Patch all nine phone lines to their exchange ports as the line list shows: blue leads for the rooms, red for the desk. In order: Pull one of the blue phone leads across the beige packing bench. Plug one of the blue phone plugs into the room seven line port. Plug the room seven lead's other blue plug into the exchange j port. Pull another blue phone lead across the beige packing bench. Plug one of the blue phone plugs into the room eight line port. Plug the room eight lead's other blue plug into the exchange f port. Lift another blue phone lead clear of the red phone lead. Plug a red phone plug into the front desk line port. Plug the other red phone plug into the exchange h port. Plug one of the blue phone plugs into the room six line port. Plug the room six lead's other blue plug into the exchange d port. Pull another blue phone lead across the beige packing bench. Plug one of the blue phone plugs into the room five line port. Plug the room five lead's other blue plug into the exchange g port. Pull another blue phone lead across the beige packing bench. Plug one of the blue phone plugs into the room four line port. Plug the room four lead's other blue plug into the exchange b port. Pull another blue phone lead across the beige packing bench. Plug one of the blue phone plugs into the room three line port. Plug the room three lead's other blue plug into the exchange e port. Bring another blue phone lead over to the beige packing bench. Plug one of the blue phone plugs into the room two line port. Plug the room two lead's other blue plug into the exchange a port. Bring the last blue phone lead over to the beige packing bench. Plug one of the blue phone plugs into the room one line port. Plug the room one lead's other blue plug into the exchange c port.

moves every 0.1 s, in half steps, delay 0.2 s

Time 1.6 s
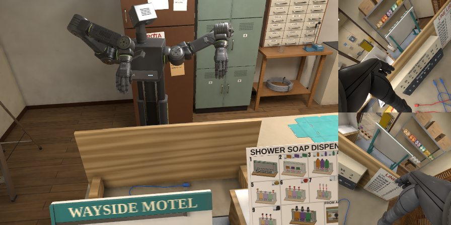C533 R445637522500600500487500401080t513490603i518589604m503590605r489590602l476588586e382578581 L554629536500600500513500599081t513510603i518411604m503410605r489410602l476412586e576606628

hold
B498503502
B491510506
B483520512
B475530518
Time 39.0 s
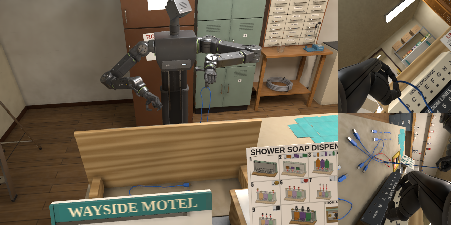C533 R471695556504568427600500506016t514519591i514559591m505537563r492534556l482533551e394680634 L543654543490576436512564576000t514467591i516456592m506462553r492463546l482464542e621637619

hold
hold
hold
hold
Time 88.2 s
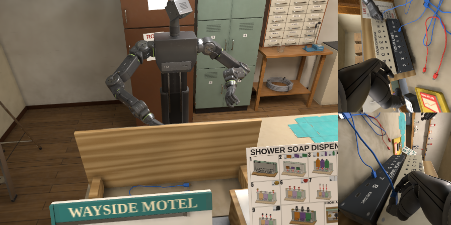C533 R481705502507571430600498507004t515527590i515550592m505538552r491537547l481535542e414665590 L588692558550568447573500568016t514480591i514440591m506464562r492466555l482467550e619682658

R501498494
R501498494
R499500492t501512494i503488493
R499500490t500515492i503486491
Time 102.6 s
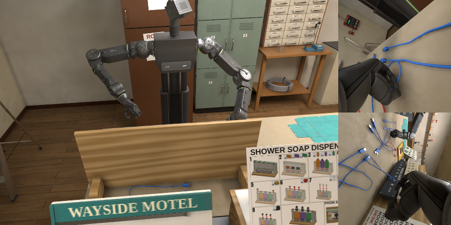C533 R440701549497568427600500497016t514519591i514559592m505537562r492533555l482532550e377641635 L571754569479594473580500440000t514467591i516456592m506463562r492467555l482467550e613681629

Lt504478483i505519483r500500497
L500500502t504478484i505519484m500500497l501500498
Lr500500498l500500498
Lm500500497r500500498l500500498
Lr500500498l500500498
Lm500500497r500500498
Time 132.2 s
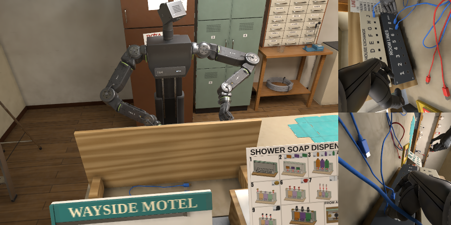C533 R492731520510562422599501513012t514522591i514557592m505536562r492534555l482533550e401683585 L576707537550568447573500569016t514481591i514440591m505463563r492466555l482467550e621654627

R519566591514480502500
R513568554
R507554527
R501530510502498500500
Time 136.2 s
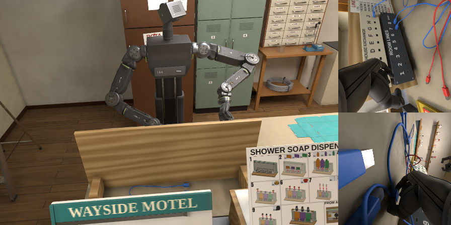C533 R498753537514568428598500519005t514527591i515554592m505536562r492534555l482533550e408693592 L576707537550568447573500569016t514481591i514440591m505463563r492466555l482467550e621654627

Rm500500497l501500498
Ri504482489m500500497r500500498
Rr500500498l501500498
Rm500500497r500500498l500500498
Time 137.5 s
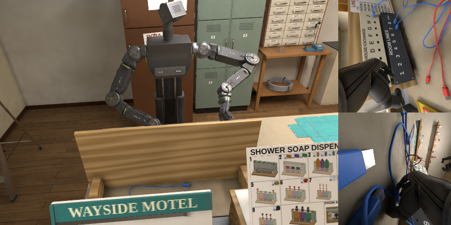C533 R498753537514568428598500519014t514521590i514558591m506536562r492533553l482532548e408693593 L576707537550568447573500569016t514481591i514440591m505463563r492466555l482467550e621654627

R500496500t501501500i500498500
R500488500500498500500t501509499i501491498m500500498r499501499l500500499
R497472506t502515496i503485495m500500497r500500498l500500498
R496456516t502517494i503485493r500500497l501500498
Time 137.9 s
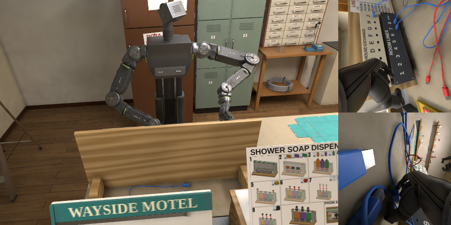C533 R498753537514568428598500519018t514517590i514561591m506536563r492533555l482533550e408693592 L576707537550568447573500569016t514481591i514440591m505463563r492466555l482467550e621654627

R495450524t500496501i499506502m500500501r500500502l500500501
R493458525t499492502i498509503r500500502
R496472520t499490502i498510503
R497486512498502500500t499495501i499504501r500500501
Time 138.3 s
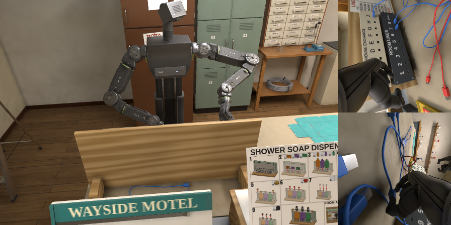C533 R498746539514568429598500520007t515525589i515554590m506536561r492533554l482533549e404691592 L576707537550568447573500569016t514481591i514440591m505463563r492466555l482467550e621654627

Rt500499500
R498498502t500501500i500499500
Rt500501500i500499500
Ri500499500
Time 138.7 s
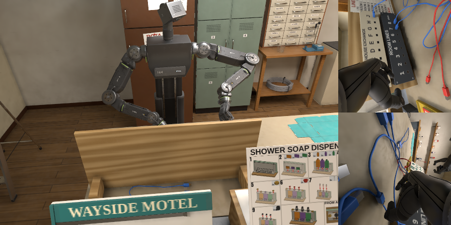C533 R497744541514568428598500519017t514519590i514561592m506536562r492533555l482533550e403691594 L576707537550568447573500569016t514481591i514440591m505463563r492466555l482467550e621654627

R498506500500496500500
R495516495500490500500
R491528491502486500500
R489540489502486500500
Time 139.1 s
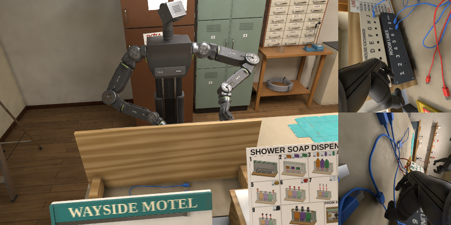C533 R497745541515568428598500520016t514519590i514560592m506536562r492533555l482533550e403690593 L576707537550568447573500569016t514481591i514440591m505463563r492466555l482467550e621654627

R491542493502488498500
R494532497
R498518500
R498508502
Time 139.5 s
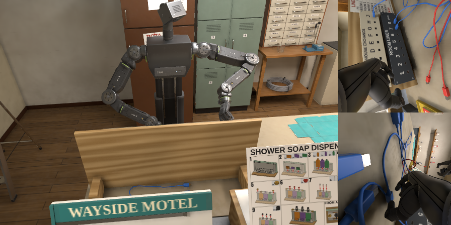C533 R496751539520568430596500528016t514519590i514559592m506536562r492533555l482533550e404688589 L576707537550568447573500569016t514481591i514440591m505463563r492466555l482467550e621654627

hold
hold
hold
Rt501504500i501495500
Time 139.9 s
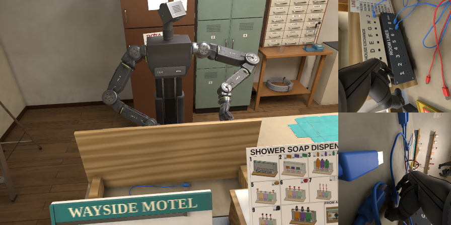C533 R496753539521569430596499528016t514519590i514559592m506536562r492533555l482533550e404688589 L576707537550568447573500569016t514481591i514440591m505463563r492466555l482467550e621654627

hold
Ri501495500
Rt500503500i500495500
Ri500495500
Rt500502500i500495500
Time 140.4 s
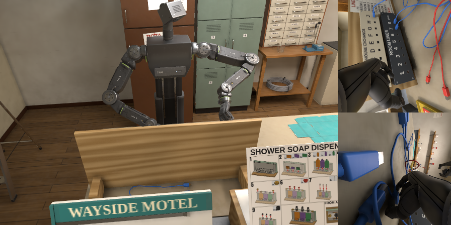C533 R496753539521569430596499528009t515523591i515554592m506536562r492533555l482533550e404688589 L576707537550568447573500569016t514481591i514440591m505463563r492466555l482467550e621654627

Rt500503500i501496500
Rt500501500i500499500
Rt501507497i502492496m500500499r500501499
Rt502515492i503485490m500500498r500500498l501500498
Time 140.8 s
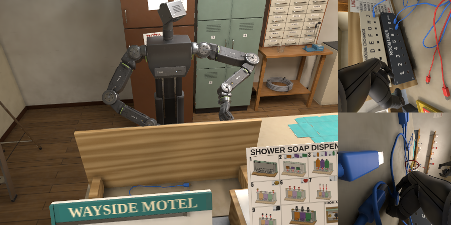C533 R496753539521569430596499528005t515525591i515550592m506536562r492533555l482533550e404688589 L576707537550568447573500569016t514481591i514440591m505463563r492466555l482467550e621654627

Rt503521487i505481485m500500497r500500497
Rt503520488i504481486m500500497
Rt502521488i504480486m500500497r500500498l501500498
Rt502520488m500500497r500500498
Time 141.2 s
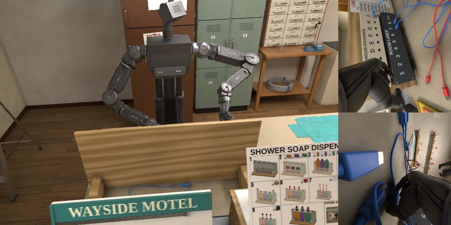C533 R496753539521569430596499528004t515526591i515549592m506536559r492534553l483533548e404688589 L576707537550568447573500569016t514481591i514440591m505463563r492466555l482467550e621654627

Rt501519488i504481487r500500498l500500498
Rt502517489i504483488m500500497r500500498l500500498
Rt501516491i503484490r500500498
Rt501515492i503485491m500500498r500500498l500500498
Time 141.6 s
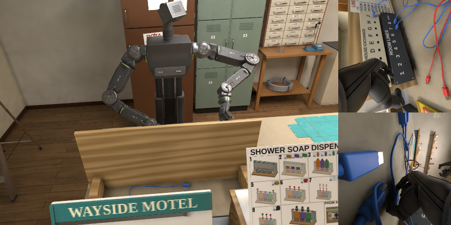C533 R496753539521569430596499528004t515526591i515549592m506536556r492533551l483533546e404688589 L576707537550568447573500569016t514481591i514440591m505463563r492466555l482467550e621654627

R500492502t501514493i503486492m500501498
R500482502t501513493i503487492r499501499l500501499
R502456500498502500500t501512493
R508424499t501512494r500501499
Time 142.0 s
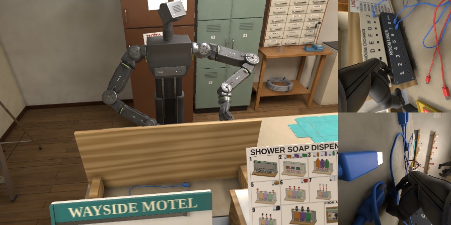C533 R496752539521569430596499528004t515526591i515549592m506537553r492533549l482533544e404688588 L576707537550568447573500569016t514481591i514440591m505463563r492466555l482467550e621654627

R521392497498508500500i503488492r500501499l500501499
R537370493500514502500
R553360478500518502500
R560358459500520500500
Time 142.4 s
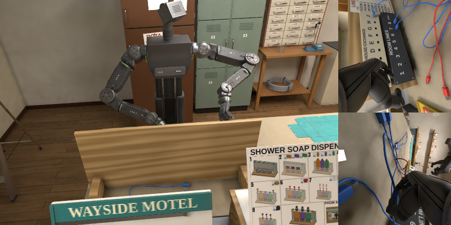C533 R499736538518568429597500524005t515526591i515549592m506537553r492535548l482534543e402684586 L576707537550568447573500569016t514481591i514440591m505463563r492466555l482467550e621654627

R558364437498520500500t502519489i504482487r500501500
R557372416498518500500t502522487i505480485l500501500
R550392404498516500500t502523486i505479484r500501499
R543418397500514500500
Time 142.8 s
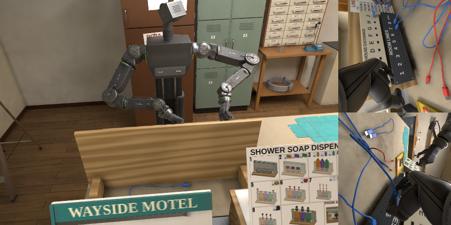C533 R509712528509568427599500513004t515526591i515549592m506537553r492535547l482535543e411681576 L576707537550568447572500569016t514481591i514440591m505463563r492466555l482467550e621654627

R531454401500510500500
R519490412
R509512431
R500518452
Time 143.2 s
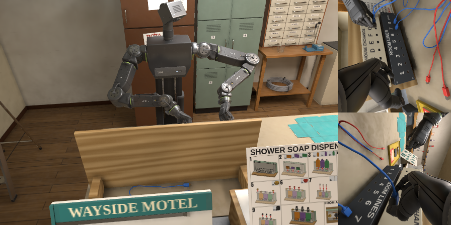C533 R516702511504569427600501506004t514526591i515549592m506537553r492536547l482535543e421674566 L577707537550568447573500569016t514481591i514440591m505463563r492466555l482467550e621654627

R497514473
hold
R498502498
hold
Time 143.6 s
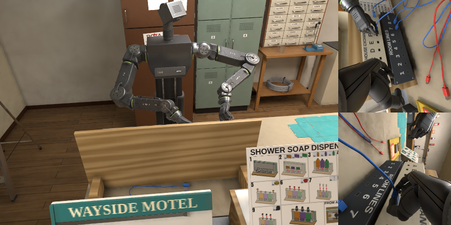C533 R516705504504568427600501506004t514526591i515549592m506537553r492536547l482535543e424673565 L576707537550568447573500569016t514481591i514440591m505463563r492466555l482467550e621654627

hold
hold
hold
hold
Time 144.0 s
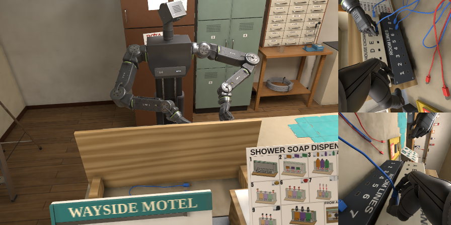C533 R516705504504568427600501506004t514526591i515549592m506537553r492536547l482535543e424673565 L576707537550568447573500569016t514481591i514440591m505463563r492466555l482467550e621654627

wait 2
R498498500502500496500
R496498498507500493500
R497498496509500491500
R497498496509500491500
R499500496
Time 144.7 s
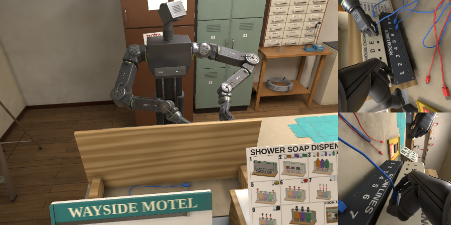C533 R516705504506570429600498506004t514526591i515549592m506537553r492536547l482535543e424673565 L576707537550568447573500569016t514481591i514440591m505463563r492466555l482467550e621654627

R499500496
R499500496
R499498494
R499498494
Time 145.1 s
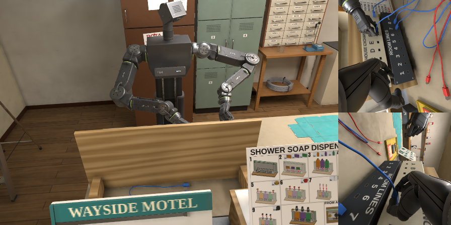C533 R516705503508572431600495506004t514526591i515549592m506537553r492536547l482535543e424672564 L576707537550568447573500569016t514481591i514440591m505463563r492466555l482467550e621654627

R499498494
R497498494
R497498492
R497498490
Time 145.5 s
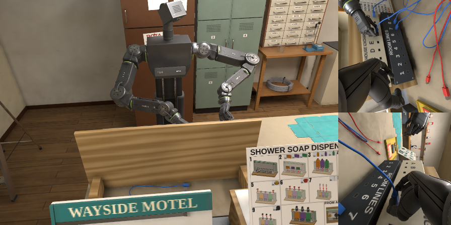C533 R516705502508572431600495506004t514526591i515549592m506537553r492536547l482535543e424672564 L576707537550568447573500569016t514481591i514440591m505463563r492466555l482467550e621654627

R498498488
hold
hold
R498500502
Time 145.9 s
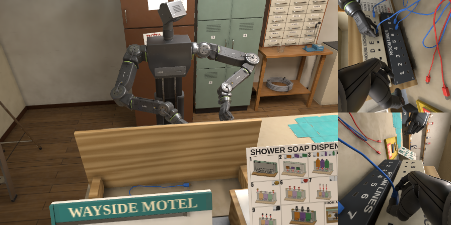C533 R517705500508572431600495506004t515526591i515549592m506537553r492536547l482535543e425671563 L576707537550568447573500569016t514481591i514440591m505463563r492466555l482467550e621654627

hold
hold
hold
hold
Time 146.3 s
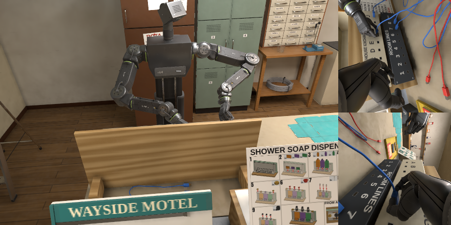C533 R517706500508572431600495506004t514526591i515549592m506537553r492536547l482535543e425671563 L576707537550568447573500569016t514481591i514440591m505463563r492466555l482467550e621654627

hold
Rt503519489i504482487
Rt501508497i501492496
Rt500499500i500501500
hold
Rt500498500i500502500
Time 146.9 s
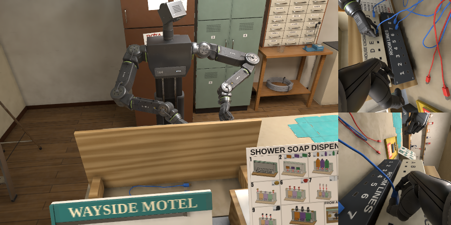C533 R517706500508572431600495506005t514525591i515550593m506537553r492536547l482535543e425671563 L576707537550568447573500569016t514481591i514440591m505463563r492466555l482467550e621654627

Rt500497500i500502500
Rt500496500i500504500
hold
R498496504t500501500m500499503r500500502l500498502
R497498510i499501499m500500505r500499503l500499502
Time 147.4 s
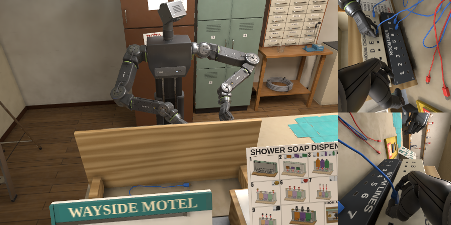C533 R516706500508572431600495506011t514522591i515553593m506537553r492536547l482535543e425671563 L576707537550568447573500569016t514481591i514440591m505463563r492466555l482467550e621654627

R496498518m500500506r500498506l500498505
R495500526t500502499m500500505r500499503l500499503
R494498530m500500505
R495498524t500501500r500500502l501500501
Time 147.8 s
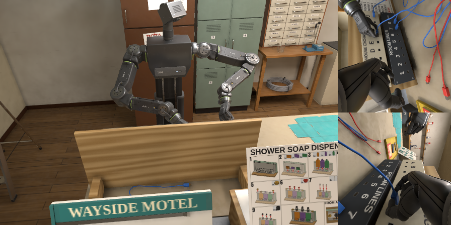C533 R516705502508572431600495506010t514523591i514555592m506537558r492534551l482533546e424672564 L576707537550568447573500569016t514481591i514440591m505463563r492466555l482467550e621654627

Rl501500501
hold
Rt500501500i500498500r500500503l500500502
Rt500504500i500495500r500500502
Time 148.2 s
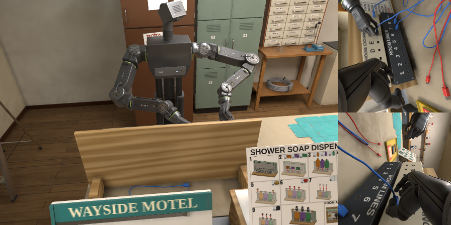C533 R516705505508572431600495506009t514524591i514555592m506537562r492534554l482533548e422673565 L576707537550568447573500569016t514481591i514440591m505463563r492466555l482467550e621654627

Ri501495500
Ri501495500
Rt500502500i500496500
hold
Rt500502500i500499500
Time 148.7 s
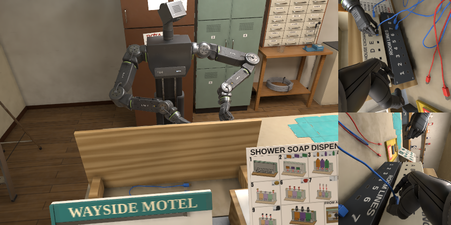C533 R516705505508572431600495506002t514528591i515549592m506537562r492534555l482533550e423673565 L576707537550568447573500569016t514481591i514440591m505463563r492466555l482467550e621654627

Rt500500499i500498499
Rt501504497i501495497m500500499r500500499l500500499
R498500498t500500499i500499500m499500500r500499500l500500501
R499500490t500503499i500497499m500500499r500500499l501500500
R498498484t500506498i501495498m500500497r500500497l501500498
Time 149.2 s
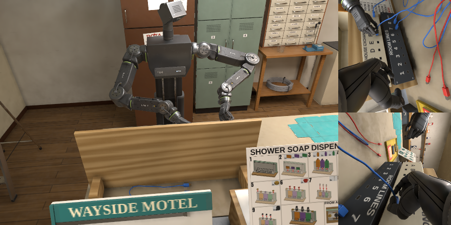C533 R516705505508572431600495506000t515530590i516546591m506537562r492534555l482533549e423673565 L576707537550568447573500569016t514481591i514440591m505463563r492466555l482467550e621654627

R498498482i501494497
R498498482i501495497
R497500479t500505499m500500497r500500498l500500498
R497500479500500500500r500500498
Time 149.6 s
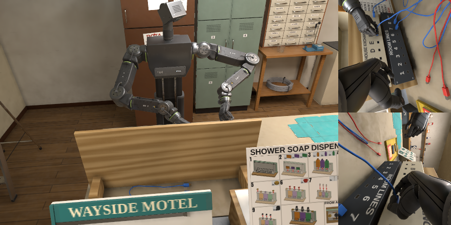C533 R516705503508572431600495506000t515531589i516546591m506537559r492534552l483533548e424672564 L576707538550568447573500569016t514481591i514440591m505463563r492466555l482467550e621654627

Rt500506499i501494498r500500498l500500498
Rt500506498m500500497r500500498l500500498
Rr500500498
Rl500501498
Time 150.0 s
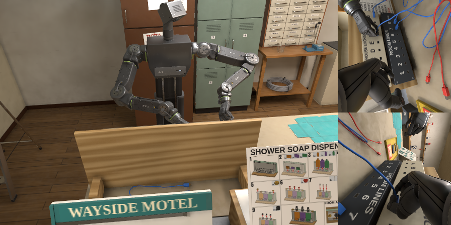C533 R516705502508572431600495507000t516531589i516546590m506537557r492534550l482533546e424672564 L576707538550568447573500569016t514481591i514440591m505463563r492466555l482467550e621655627

Rm500501498r500501498
hold
hold
hold
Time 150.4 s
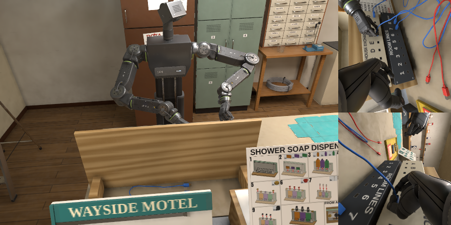C533 R516705502508572431600495507000t516531589i516546591m506538554r492534548l482534544e424672564 L576707538550568447573500569016t514481591i514440591m505463563r492466555l482467550e621654627

Rr499501499l500501499
Rr499501500
R495498493t499504499i500497499m500500501l500500501 L492504497502500502500
R496498499t499499500i500502500m500499504r500499503 L482512496505500505500
R495494505t499494501i499508501m500500506r500499506l500499504 L467528494511500509500
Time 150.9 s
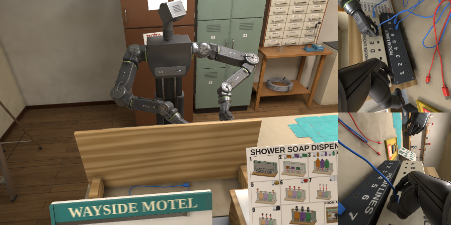C533 R516705502508572431600495507000t516531589i516546591m506538553r491535547l482535543e424672564 L576707538550568447573500569016t514481591i514440591m505463563r492466555l482467550e621655627

R494486513t499493502i499509501m500500505r500499505l501498506 L448542493516500514500
R488472535t498493502i498509501m500500505 L436554494520500519500
R474458559t499496501m500499504r500500502 L428558493523500523500
R444460580498502500500t500499500i500501500r500500502 L424562492525500523500
